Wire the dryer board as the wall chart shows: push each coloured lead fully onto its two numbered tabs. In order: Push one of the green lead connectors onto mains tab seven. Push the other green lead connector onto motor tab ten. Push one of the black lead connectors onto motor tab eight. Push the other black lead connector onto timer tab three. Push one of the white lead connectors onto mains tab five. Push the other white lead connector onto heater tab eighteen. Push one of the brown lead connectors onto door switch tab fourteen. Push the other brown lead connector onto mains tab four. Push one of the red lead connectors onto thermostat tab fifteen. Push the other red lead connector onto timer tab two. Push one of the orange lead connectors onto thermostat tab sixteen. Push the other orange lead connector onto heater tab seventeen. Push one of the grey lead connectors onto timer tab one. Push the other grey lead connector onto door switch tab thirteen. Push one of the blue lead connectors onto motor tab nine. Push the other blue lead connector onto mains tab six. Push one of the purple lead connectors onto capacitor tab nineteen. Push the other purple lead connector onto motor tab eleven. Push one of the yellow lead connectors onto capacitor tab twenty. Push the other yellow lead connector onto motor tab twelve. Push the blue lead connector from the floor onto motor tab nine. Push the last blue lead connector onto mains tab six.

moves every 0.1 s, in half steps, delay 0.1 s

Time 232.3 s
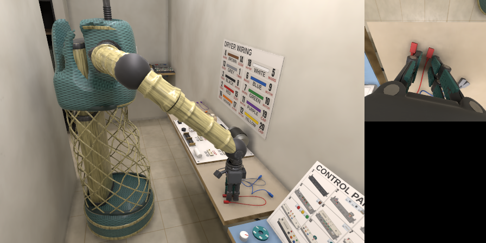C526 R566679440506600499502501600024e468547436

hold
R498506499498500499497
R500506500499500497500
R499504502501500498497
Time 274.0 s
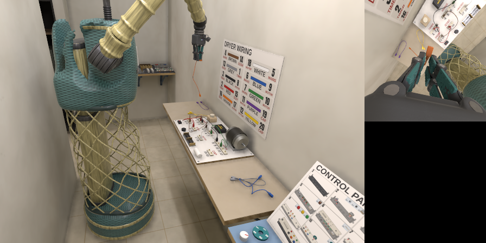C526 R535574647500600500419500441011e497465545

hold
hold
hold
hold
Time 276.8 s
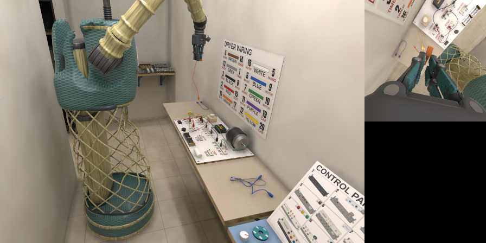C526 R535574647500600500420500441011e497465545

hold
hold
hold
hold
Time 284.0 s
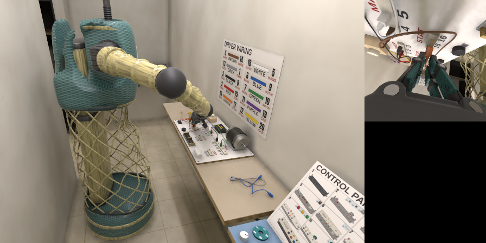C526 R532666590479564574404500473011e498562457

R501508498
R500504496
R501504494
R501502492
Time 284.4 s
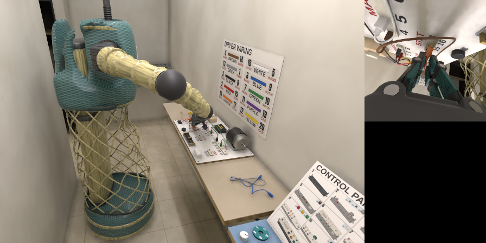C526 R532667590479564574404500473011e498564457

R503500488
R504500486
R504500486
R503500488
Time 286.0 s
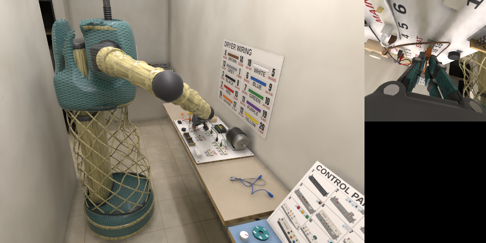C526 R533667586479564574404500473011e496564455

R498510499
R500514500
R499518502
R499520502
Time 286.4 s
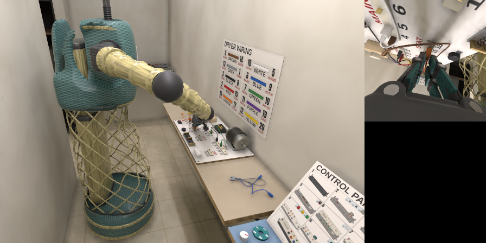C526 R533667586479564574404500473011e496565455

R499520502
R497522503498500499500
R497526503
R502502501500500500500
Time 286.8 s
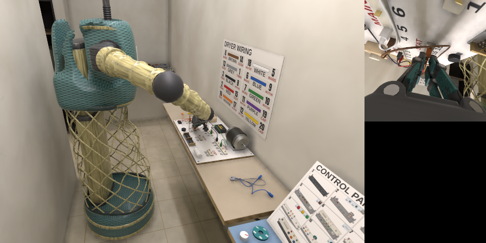C526 R533668586480564574404501474011e496565455

R500500500
hold
hold
hold
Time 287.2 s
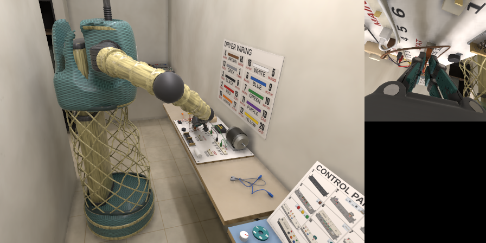C526 R533669586480564574404500473011e496565455

hold
hold
R498498499
hold
hold
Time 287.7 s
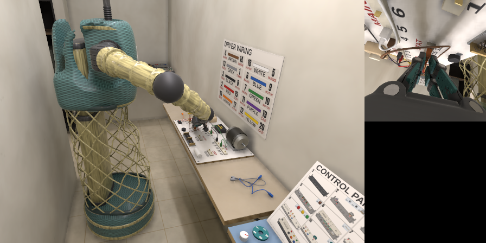C526 R533669586480564574404501474011e496565455

R499500502
hold
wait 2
R500500500500500500515
hold
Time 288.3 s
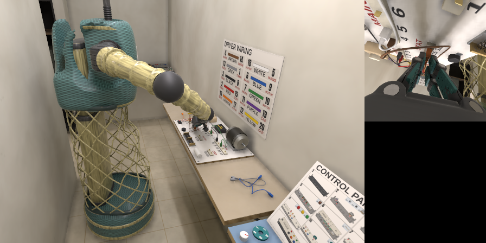C526 R533669586480564574404500473011e496565455

hold
hold
R499494502498498499500
R496482505494494499500
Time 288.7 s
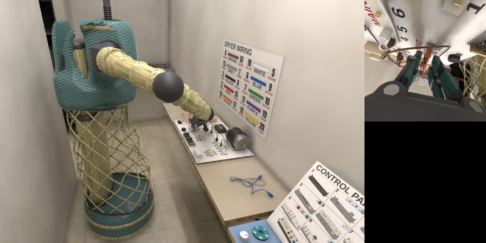C526 R533669586480564574404500473026e496565455

R493462510488484497500
R492440518483470493500
R490430528478456491500
R484444537477442488500
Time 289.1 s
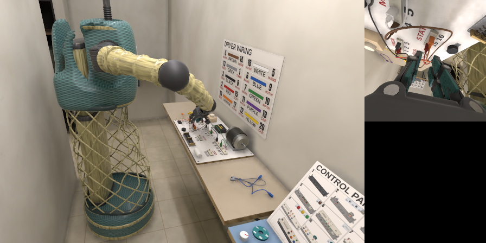C526 R531659588471571564409501458026e501555459

R483464545480432487500
R482480547482428486500
R482490547487428486500
R482498547489426485500
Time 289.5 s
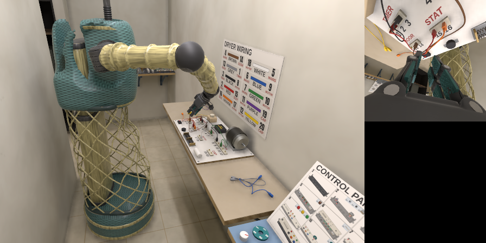C526 R528652597455582534440501420026e515542479

R484502548492428483500
R483502549494428482500
R484504548496428483500
R484504548499428482500
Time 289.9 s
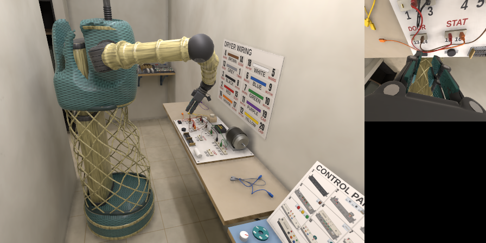C526 R524652607455589505490501400026e527537503

R484504548501428483500
R484504548503428482500
R483506549507428483500
R483506549508428486500e512496568
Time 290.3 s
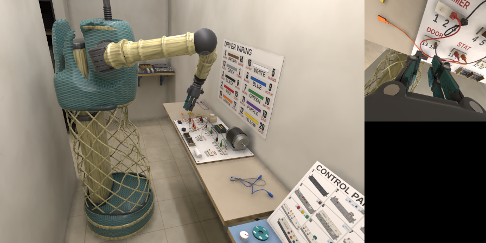C526 R521653618470594486544500410026e532533523

R484504548510428487500
R486504548512428488500
R486506548513430490500
R484508548514430493500
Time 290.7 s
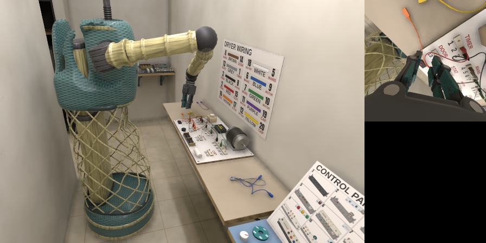C526 R518655628488598482584500446026e535532537

R487512546516428494500
R486518544517428496500
R486528538513432499500
R491544527509438499500
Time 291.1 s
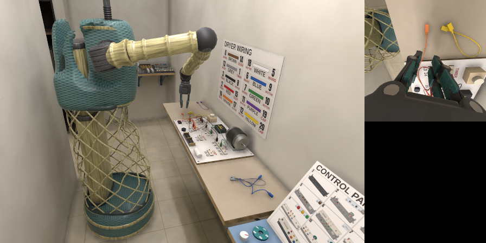C526 R515658638500599490600500497026e536533545

R497554516506448501500
R499546506504466502500
R499530502502480501500
R498514499
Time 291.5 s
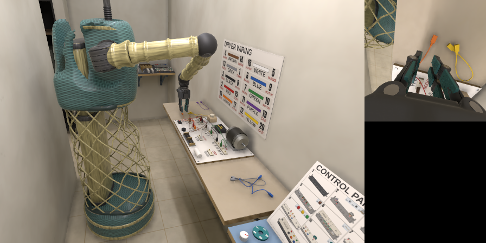C526 R514668641502600494595500530026e537540549

hold
hold
hold
hold
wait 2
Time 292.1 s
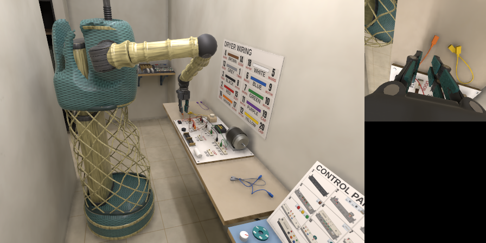C526 R514669641502600494595500532026e537541550

hold
R498514510500508500500
R495528522500516500500
R496534529500520500500
R497530527500518500500
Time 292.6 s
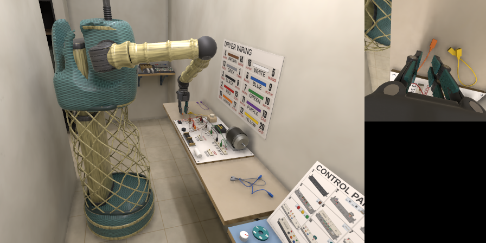C526 R514673644501600494597500524026e537544552

R496528515500510500500e503530514
R498522506
R500518500
R500512500
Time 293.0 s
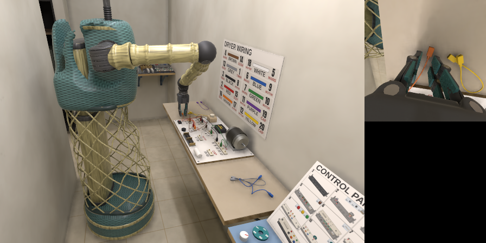C526 R513679647501600493598500518026e538550556

R499506502
hold
R499504502500500500490
R499504502498500499490
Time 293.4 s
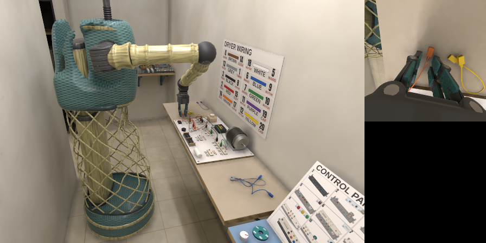C526 R513679647501600494598500518026e538551556

R499504502498500499490
hold
R500504500500500500493
hold
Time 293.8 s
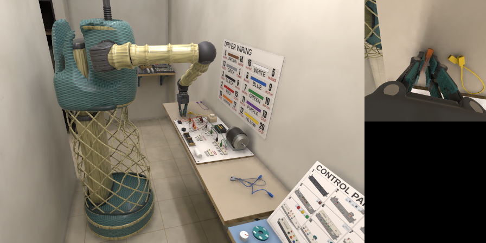C526 R513679647501600493598500518012e538551557

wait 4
R500500500500500500500
hold
hold
hold
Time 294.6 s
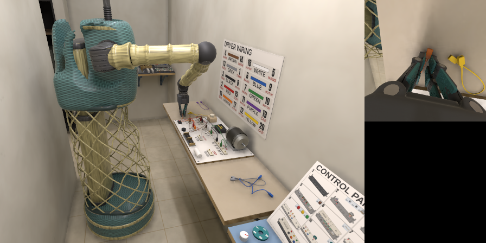C526 R513679647501600494598500518011e538551556

R500500500500500500508
hold
hold
hold
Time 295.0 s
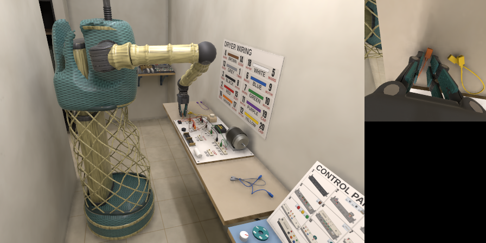C526 R513679647501600494598500518019e538551556

R500500500
R500496500
R501494498498500499500
R502496496
R501500494
R500506496
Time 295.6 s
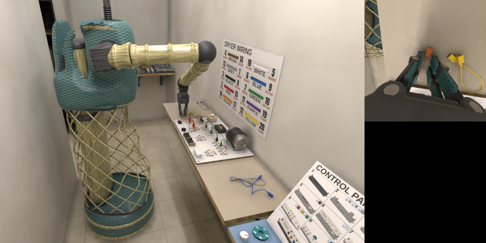C526 R513678647501600493598500518019e538550556

R501508498
R500506500
hold
R500504500500500500492
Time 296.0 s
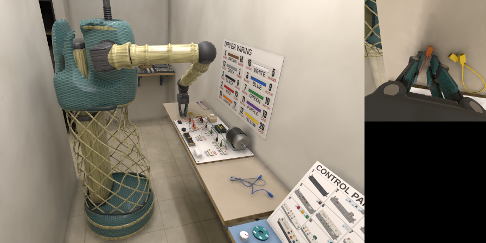C526 R513679646501600493598500518019e538551556

hold
R500504500500500500496
hold
R500504500498500499496
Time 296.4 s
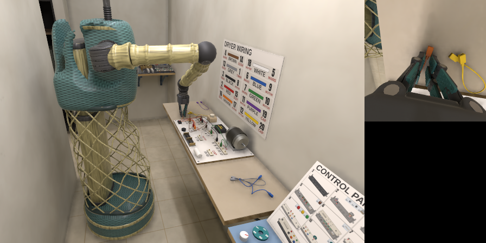C526 R513679646501600494598500518013e538551556

hold
hold
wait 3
R502494496
R505480489496500498500
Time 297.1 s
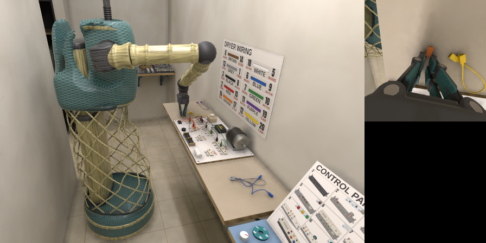C526 R513679646501600493598500518011e538551556

R508456477493498497500
R508434466490496498500
R513408455486494498500
R516394444484492497500
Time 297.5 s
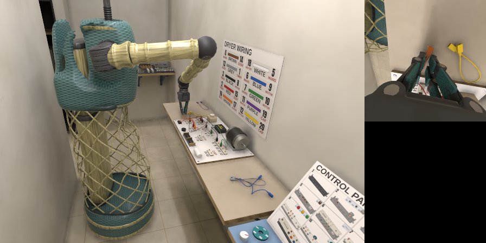C526 R515671641503599489598499519011e537542553

R520388433482492497500
R521394420480494496500
R523408405480496496500e470420437
R526426389478498495500e470432428
